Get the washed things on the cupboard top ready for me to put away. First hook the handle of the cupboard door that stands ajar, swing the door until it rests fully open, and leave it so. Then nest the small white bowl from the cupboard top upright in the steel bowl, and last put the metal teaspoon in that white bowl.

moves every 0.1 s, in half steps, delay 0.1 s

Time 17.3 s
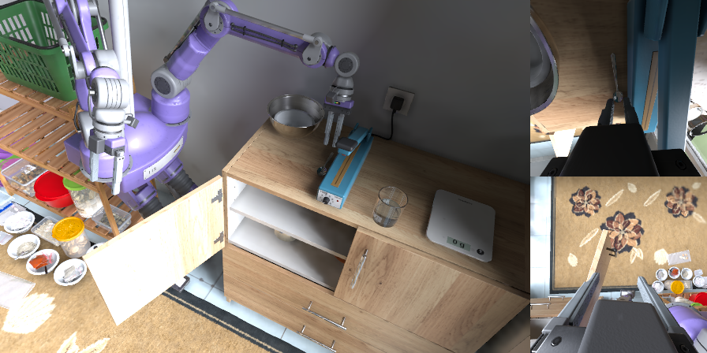C544 R403679420481594471416500554070e363609528 L558687482493594466591492459017e467615544

hold
hold
L500518500
L500538500
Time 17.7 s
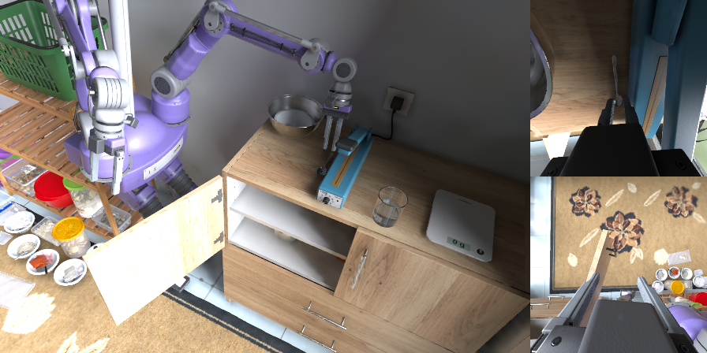C544 R403679420481594471416500554070e363609528 L558690482494594465592492461017e467615544

L500550500
L500552502
L500546502
L500536500
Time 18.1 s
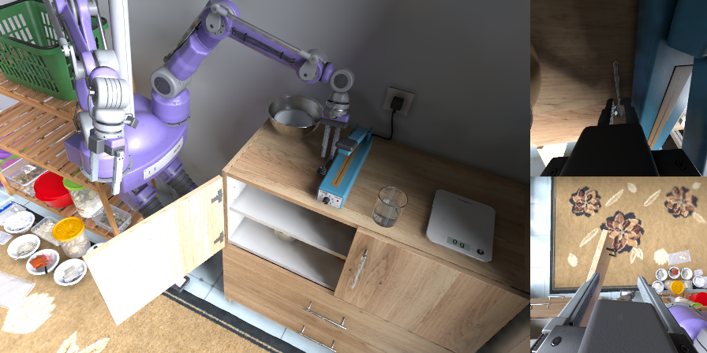C544 R403679420481594471416500554070e363609528 L558700482494594465592492461017e469617543

L498520500
hold
hold
L500500500500500500483
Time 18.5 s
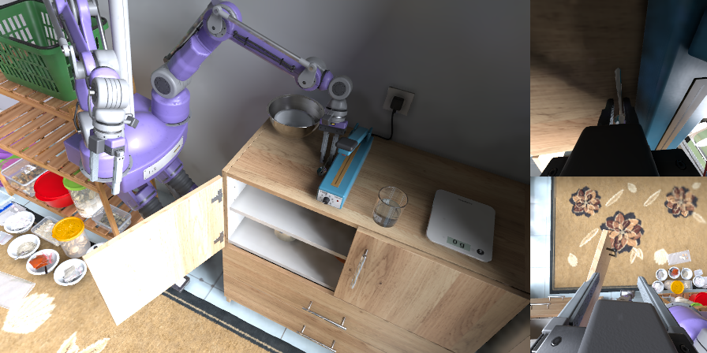C544 R403679420481594471416500554070e363609528 L558705482494594465592492461017e470618543

hold
hold
hold
hold
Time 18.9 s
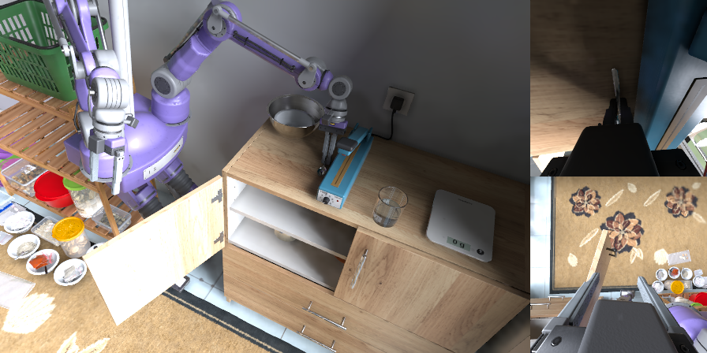C544 R403679420481594471416500554070e363609528 L558705482494594465592492461005e470618543

hold
L500480500
L500458502
L497444505
L494434511
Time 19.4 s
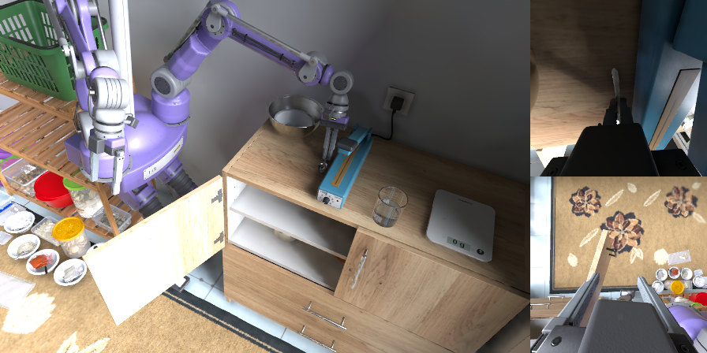C544 R403679420481594471416500554070e363609528 L558699482494594465592492461005e469617544

L488420526502500500500
L481410540504500499500
L473410556506500497500
L468418569511502494500
